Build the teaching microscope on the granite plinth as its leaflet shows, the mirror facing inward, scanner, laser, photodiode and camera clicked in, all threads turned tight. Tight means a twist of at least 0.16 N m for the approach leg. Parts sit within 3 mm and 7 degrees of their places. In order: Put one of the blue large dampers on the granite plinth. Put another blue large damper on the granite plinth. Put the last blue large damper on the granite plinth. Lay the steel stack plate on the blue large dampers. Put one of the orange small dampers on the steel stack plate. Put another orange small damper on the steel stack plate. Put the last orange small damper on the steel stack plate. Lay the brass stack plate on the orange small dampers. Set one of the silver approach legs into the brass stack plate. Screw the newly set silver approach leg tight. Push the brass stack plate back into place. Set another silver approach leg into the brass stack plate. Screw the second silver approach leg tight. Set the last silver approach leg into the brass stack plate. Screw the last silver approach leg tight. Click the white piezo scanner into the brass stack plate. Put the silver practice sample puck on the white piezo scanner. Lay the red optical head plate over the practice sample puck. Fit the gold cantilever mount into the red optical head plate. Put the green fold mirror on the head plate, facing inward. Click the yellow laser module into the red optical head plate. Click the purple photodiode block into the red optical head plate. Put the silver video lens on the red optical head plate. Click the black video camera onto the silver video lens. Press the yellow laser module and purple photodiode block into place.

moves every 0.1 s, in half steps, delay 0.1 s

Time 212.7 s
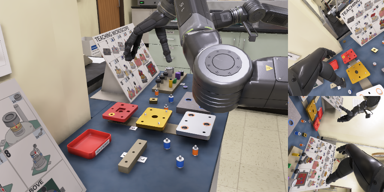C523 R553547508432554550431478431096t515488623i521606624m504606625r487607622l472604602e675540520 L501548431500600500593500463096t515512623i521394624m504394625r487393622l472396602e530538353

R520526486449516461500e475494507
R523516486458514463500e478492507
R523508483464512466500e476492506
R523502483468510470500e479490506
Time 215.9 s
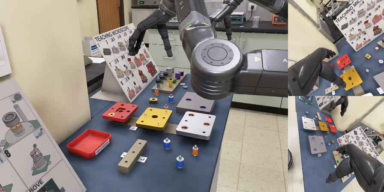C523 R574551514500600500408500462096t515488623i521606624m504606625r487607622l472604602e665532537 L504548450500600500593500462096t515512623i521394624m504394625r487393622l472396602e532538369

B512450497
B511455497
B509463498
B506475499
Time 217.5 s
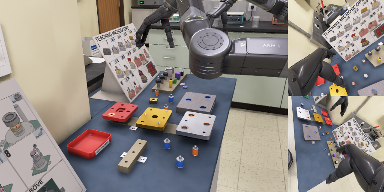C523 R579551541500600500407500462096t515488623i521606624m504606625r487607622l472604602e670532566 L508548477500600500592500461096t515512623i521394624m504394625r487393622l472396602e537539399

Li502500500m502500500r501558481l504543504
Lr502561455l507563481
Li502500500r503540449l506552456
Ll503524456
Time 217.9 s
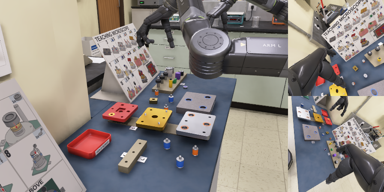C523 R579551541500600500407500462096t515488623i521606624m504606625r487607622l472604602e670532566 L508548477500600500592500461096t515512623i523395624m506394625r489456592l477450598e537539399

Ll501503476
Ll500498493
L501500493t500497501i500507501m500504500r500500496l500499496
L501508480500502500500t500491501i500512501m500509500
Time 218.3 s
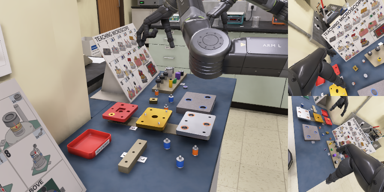C523 R579551541500600500407500462096t515488623i521606624m504606625r487607622l472604602e670532566 L508548477500600500592500461096t515512623i524395624m506394625r490460569l479461563e537539399

L504520461500504500500t500489501i500514501m500512500
L504532440500506500500t500489500i500512500m500512500
L504540426500506500500t500489500i500511500m500512500
L503546418500508500500t500487500i500511500m500512500
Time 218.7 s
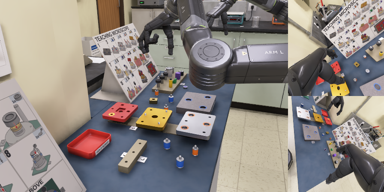C523 R579551541500600500407500462096t515488623i521606624m504606625r487607622l472604602e670532566 L509553468500600500591500458075t515500624i524411626m506407625r490460566l478461560e535543391

L504548413500510500500t500486500i500511500m500512500
L505550412501510498500t500488500i500511500m500512500
L505550412501508498500t500489500i500505500m500511500
L505552412498508499500t500497500i500505500m501505500e526530400
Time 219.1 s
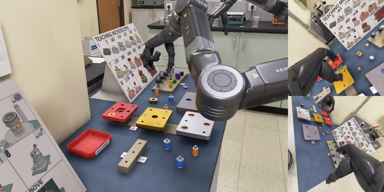C523 R579551541500600500407500462096t515488623i521606624m504606625r487607622l472604602e670532566 L509564450500600500588501453046t515485624i524425626m506422625r490460566l478461560e537553372

L505550412498510499500t500498500i500502500m501504500e533522399
L505550412500510500500t500501500i500501500m500501500
L505550412500508500500t500491499i499505499m500505499r500499499l501500499
L505550412500508500500t500498500i500501500m500501500r500499500l501500500
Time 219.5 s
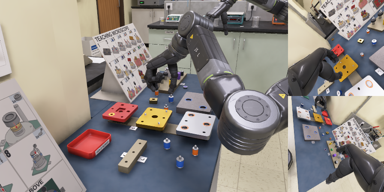C523 R579551541500600500407500462096t515488623i521606624m504606625r487607622l472604602e670532566 L511575432499600500585500447039t515482624i524427626m506427625r490460566l478461560e544559350

L504550410501508498500t500493499i500504499m500504499l500500499
R501498498 L505550412501510498500t500502500i500498500m500498500r500500501l500500501
L504548419500508500500i500498500
L504544432500506500500
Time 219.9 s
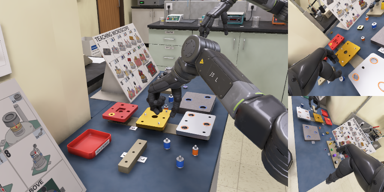C523 R579551541500600500407500462096t515488623i521606624m504606625r487607622l472604602e670532566 L512586413500600500581500441032t515477624i523430625m506429625r490460566l479461559e557559330

L502538449500506500500
L501530469
L500522484
L501512493
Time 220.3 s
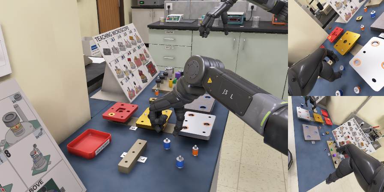C523 R579551541500600500407500462096t515488623i521606624m504606625r487607622l472604602e670532566 L512594404500600500579500439036t515479624i523428625m506428625r490460566l479461560e567555319

hold
hold
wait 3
L499498502
hold
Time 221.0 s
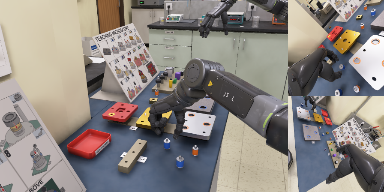C523 R579551541500600500407500462096t515488623i521606624m504606625r487607622l472604602e670532566 L512595403500600500579500439036t515479624i523428625m506428625r490460566l479461560e568555318

hold
hold
L500500503
L499502504498500499500
L500508503
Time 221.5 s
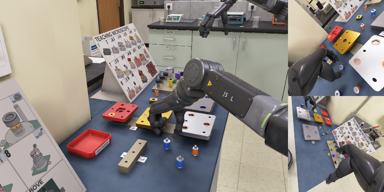C523 R579551541500600500407500462096t515488623i521606624m504606625r487607622l472604602e670532566 L512595404500600500579500439036t515479624i523428625m506428625r490460566l479461560e567555319

L500512500
L500522500
L500530500
L501528498
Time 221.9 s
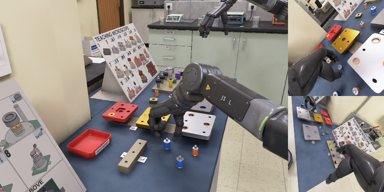C523 R579551541500600500407500462096t515488623i521606624m504606625r487607622l472604602e670532566 L512599404500600500579499439036t515479624i523428625m506428625r490460566l479461560e567557319

L501520498
L500510500
hold
hold
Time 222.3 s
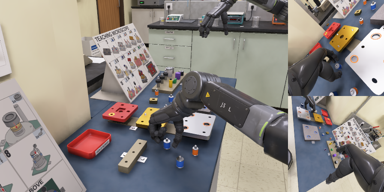C523 R579551541500600500407500462096t515488623i521606624m504606625r487607622l472604602e670532566 L512603404500600500579499439036t515479624i523428625m506428625r490460566l479461560e567558319

hold
L501500498t500496500i500504500m500504500
hold
L500500500i500504500m500504500
Lt500497500i500504500m500504500
Lt500497500i500504500m500504500
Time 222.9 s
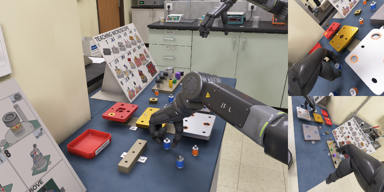C523 R579551541500600500407500462096t515488623i521606624m504606625r487607622l472604602e670532566 L512603404500600500579500439029t515475624i523432625m506431625r490460566l479461560e567558319

Li500504500m500504500
Lt500497500i500505500m500504500
Lt500497500i500505500m500504500
Lt500497500i500505500m500504500
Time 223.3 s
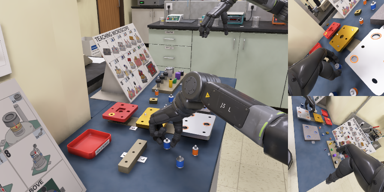C523 R579551541500600500407500462096t515488623i521606624m504606625r487607622l472604602e670532566 L512603404500600500579500439021t515472624i524436625m506436625r490460566l479461560e567558319

L501496498t500497500i500505500m500504500
L501484498t500497500i500505500m500504500
L503468503t500501500i500501500m500504500
L509448514i500499499m500505500
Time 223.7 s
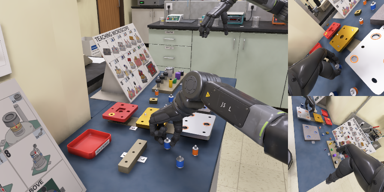C523 R579551541500600500407500462096t515488623i521606624m504606625r487607622l472604602e670532566 L512602404500600500579500439014t515470624i524441626m506440625r490460566l479461560e567558319

L519436527t500495499i499503499m500501499r500500499l500500499
L534438549t500491498i499504499r500500497l500500497e467502529
L550446568t500493499
L559466581i500503499r500500497
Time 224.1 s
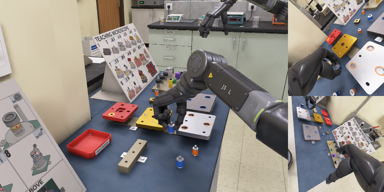C523 R579551541500600500407500462096t515488623i521606624m504606625r487607622l472604602e670532566 L516590410500600500579500439014t515470624i523442625m507441625r490460565l479461559e563557323

L564482588t501496499r500500497l500499498
L560494592t501495499m500502499l500499498
L556502591t501494499i499504499m500503499r500499498l500499498
L557506593t501493498r500499498l500500498
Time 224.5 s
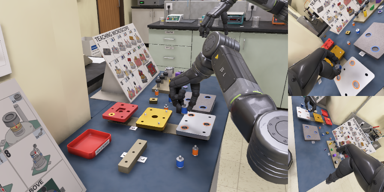C523 R579551541500600500407500462096t515488623i521606624m504606625r487607622l472604602e670533566 L529586428500600500579500439013t515470624i524442625m507441625r490460562l478460556e552564339

L559508591t502492498i499505499r500499498l500500498
L564512585m499503499r499499498
L566518576r499499498l500499498
L555524556
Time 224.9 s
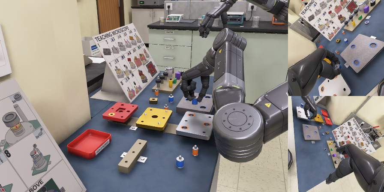C523 R579551541500600500407500462096t515488623i521606624m504606625r487607622l472604602e670532566 L541588448500600500579499439012t515469624i524442626m507441625r490459559l478460554e544570362

L539528534
L521528516e504512514
L509522505
L501512498
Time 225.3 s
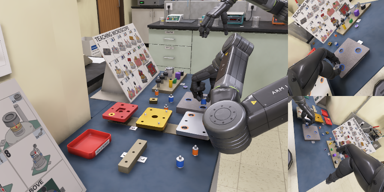C523 R579551541500600500407500462096t515488623i521606624m504606625r487607622l472604602e670532566 L550594457500600499579499439012t515469624i524443626m506441625r490458558l478459552e544575373

hold
hold
hold
hold
hold
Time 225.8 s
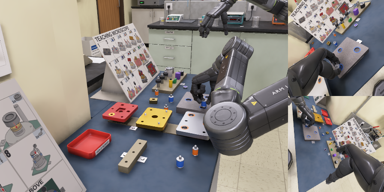C523 R579551541500600500407500462096t515488623i521606624m504606625r487607622l472604602e670532566 L550596457500600500579499439012t515469624i524443626m506441625r490458558l478459552e544575372

L498496496
hold
Li499506498r500500499
hold
hold
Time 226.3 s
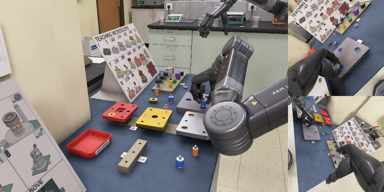C523 R579551541500600500407500462096t515488623i521606624m504606625r487607622l472604602e670532566 L550595457500600500579499439012t515469624i524443626m506441625r490458558l478459552e544575372

L500504497514500499500
L498506496525500495500
L500508494520500496500
L500506497
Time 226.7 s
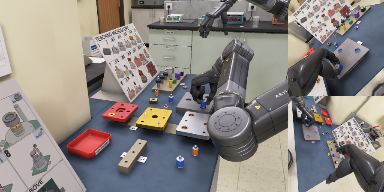C523 R579551541500600500407500462096t515488623i521606624m504606625r487607622l472604602e670532566 L550596457502600508579504439012t515469624i524443626m506442625r490458557l478459552e546577367

L500504500
L500506500
L501508498
L500508497
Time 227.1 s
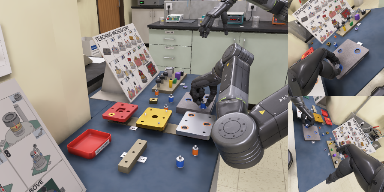C523 R579551541500600500407500462096t515488623i521606624m504606625r487607622l472604602e670532566 L549598458502599511579505439012t515469624i524443626m506442625r490458557l478459552e547579365

hold
hold
hold
L500500497500498500500t501495499i499504499m500501500
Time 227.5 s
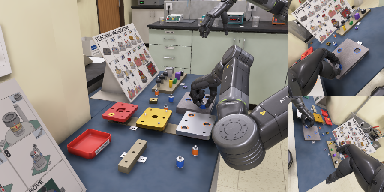C523 R579551541500600500407500462096t515488623i521606624m504606625r487607622l472604602e670532566 L550599457502599512579505439012t515469624i524443626m506442625r490458557l478459552e547579365

L500500497500496500500t500498500i500501500
Lt500501500i500499500m500499500
Lt500501500i500499500m500499500
Lt500502500i500498500m500498500
L501496498t500502500i500497500m500497500
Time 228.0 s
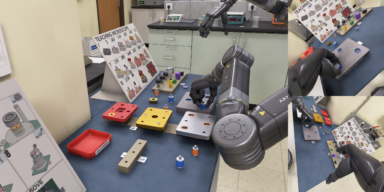C523 R579551541500600500407500462096t515488623i521606624m504606625r487607622l472604602e670532566 L549599457502599511580505440015t515471624i525441626m506441625r490458557l478459552e547579365

L499480502t500506500i500493500m500493500r500500501l500501501
L492460506500504500500t500509500i499487499m500489500r500500502l501501504
L475452523497516500500t500507500m500490500r500502506l500501503
L458456543496526502500t500503500l500500503
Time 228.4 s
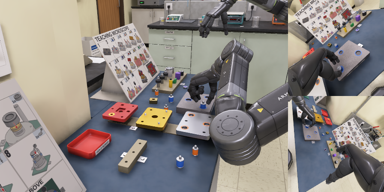C523 R579551541500600500407500462096t515488623i521606624m504606625r487607622l472604602e670532566 L548594459502599511579505438031t515478625i524432626m506432625r490458559l478460554e546578367

L444478558493534502500r500500504l500500503
L436500567492538503500t500499500r500500502l501500502
L436514567493540505500r500500502
L438518565496538505500r500500502l500500501
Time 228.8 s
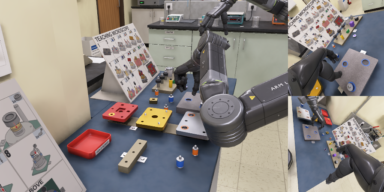C523 R579551541500600500407500462096t515488623i521606624m504606625r487607622l472604602e670532566 L536591472503600504560501420036t515479624i524427625m506428625r490459564l478460557e542572375

L447518555496532505500r500500502
L458516543496526505500
L469510529499518504500
L480506520500512503500l501501501
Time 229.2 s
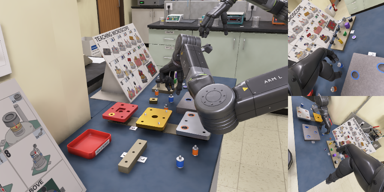C523 R579551541500600500407500462096t515488623i521606624m504606625r487607622l472604602e670532566 L525595483501600500541499409036t515479624i524427625m506428625r490460566l478460558e540569384

L491502508
L497500500
hold
hold
hold
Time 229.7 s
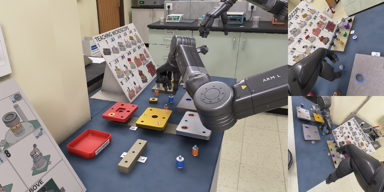C523 R579551541500600500407500462096t515488623i521606624m504606625r487607622l472604602e670532566 L523595485500600500538500407036t515479624i524427625m506428625r490460566l479461559e540568387

L501504498
L501514498
L501524498
L501530498e504510495
L501528498
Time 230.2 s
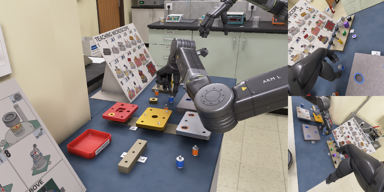C523 R579551541500600500407500462096t515488623i521606624m504606625r487607622l472604602e670532566 L523598485500600500538500407036t515479624i524427625m506428625r490460566l479461559e541570387

L500520497
L500508497
hold
hold
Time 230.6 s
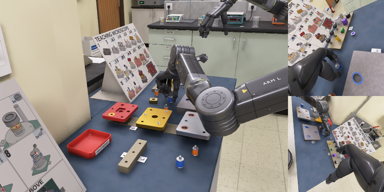C523 R579551541500600500407500462096t515488623i521606624m504606625r487607622l472604602e670532566 L523603485500600500538500407036t515479624i524427625m506428625r490460566l479461559e542571386

L501500498t500497500i500502500m500502500
Lt500495500i500504500m500505500
Lt500495500
Lt500495500i500504500m500505500
Lt500496500i500504500m500505500
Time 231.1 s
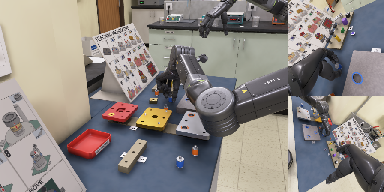C523 R579551541500600500407500462096t515488623i521606624m504606625r487607622l472604602e670532566 L523604485500600500538500407028t515475624i524431625m506432625r490460566l479461559e542572386

Lt500496500i500504500m500505500
Lt500496500i500504500m500505500
Lt500496500i500504500m500505500
Lt500495500i500504500m500505500
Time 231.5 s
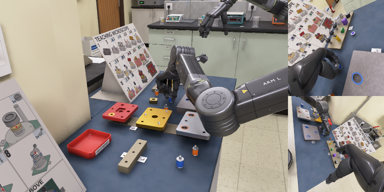C523 R579551541500600500407500462096t515488623i521606624m504606625r487607622l472604602e670532566 L523604485500600500538500407019t515470624i524435625m506437625r490460566l479461559e542572386

L500496497t500495500i500504500m500505500
L501486498t499500500i500504500m501500500
L504474495t500497499i500501500m500502499
L516462488t500492497i500501499m500503498r500500499l500500499
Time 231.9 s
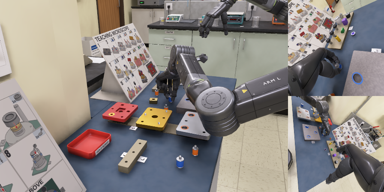C523 R579551541500600500407500462096t515488623i521606624m504606625r487607622l472604602e670532566 L523603485500600500538500407014t515468625i524439625m506440626r490460566l479461559e542571386

L531458479t501489497i499501499m500505498r500500497l501500497
L552464468t501492498m500504498
L564474460i499503499r500500497
L556488464t500493498i500504499m500505498r500500497l500500498
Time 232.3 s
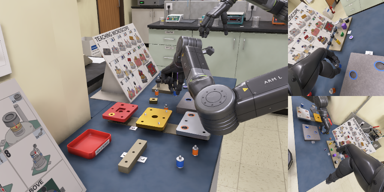C523 R579551541500600500407500462096t515488623i521606624m504606625r487607622l472604602e670532566 L529595481500600500538500407012t516466624i523438625m506440626r490460564l479461557e541569383

L542498473l500500498
L526508483r500500497l500500498
L516510490r500500497l500499498
L508506494
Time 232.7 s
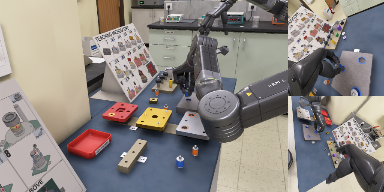C523 R579551541500600500407500462096t515488623i521606624m504606625r487607622l472604602e670532566 L539594476500600500538500407012t516467624i524439625m507440625r490460561l479461555e541571378

hold
Lr500499499l500499499
hold
L500500497
L500504497r500499499
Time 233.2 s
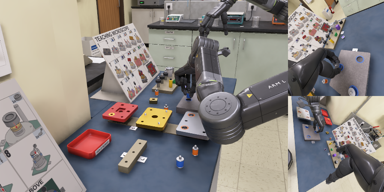C523 R579551541500600500407500462096t515488623i521606624m504606625r487607622l472604602e670532566 L540596475500600500538500407012t516467624i524439625m507440625r490459558l478459552e542572378

L498508496
L498508496
L500506497
L501504498
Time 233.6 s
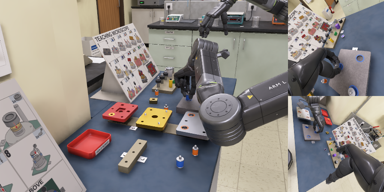C523 R579551541500600500407500462096t515488623i521606624m504606625r487607622l472604602e670532566 L539597475500600500538500407012t516467624i524439625m507440625r490458558l478459552e542572377

L501504498
L501508498
L500508497
hold
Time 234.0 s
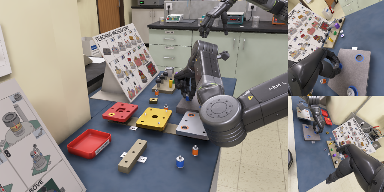C523 R579551541500600500407500462096t515488623i521606624m504606625r487607622l472604602e670532566 L539599475500600500538500407012t516467624i524439625m507441625r490458558l478459552e542573377

hold
hold
L501500498500498500500t500494499i499502500m499503499
L501500498500496500500t500498500i500501500m500501500
Lt500501500i500499500m500499500
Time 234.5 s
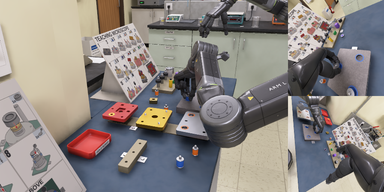C523 R579551541500600500407500462096t515488623i521606624m504606625r487607622l472604602e670532566 L539599475500600500538500408012t516467624i524439625m506441625r490458558l478459552e543573377

Lt500501500i500498500
Lt500502500i500498500m500498500
L500496497t500502500i500497500m500497500
L500476494t500506500i500494500m500492500r500500501l500500501
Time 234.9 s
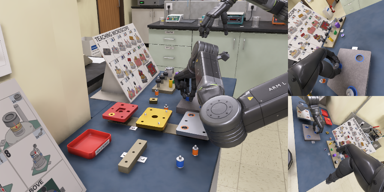C523 R579551541500600500407500462096t515488623i521606624m504606625r487607622l472604602e670532566 L539599475500600500539500408016t516469625i524437625m506439625r490458558l478459552e543574377

L499456486502498501500t500510500i500490500m500489500r500502503l500500503e488474495
L493446462502496501500t500508500i500493500r500503504
L486450434500494500500r500501505l501502505
L481466412501494498500r500500504l501502503
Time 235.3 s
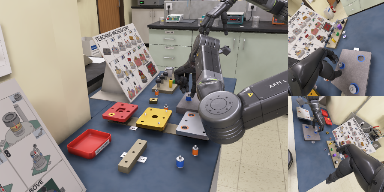C523 R579551541500600500407500462096t515488623i521606624m504606625r487607622l472604602e670532566 L538592472499600500541500409033t515477625i524428625m507429626r490460560l478459555e541570375

L479484402500494500500r500499503l500500502
L478496398498494499500r500500502l500500502
L478502398498492499500
L478504398500492500500r500500502
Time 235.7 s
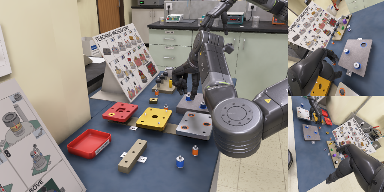C523 R579551541500600500407500462096t515488623i521606624m504606625r487607622l472604602e670532566 L534588452500600500545500411036t515479625i524428625m506427626r490460565l478460558e544567356

L478506398500492500500
L478506398500494500500
L479506399498494499500
L478504398498492499500
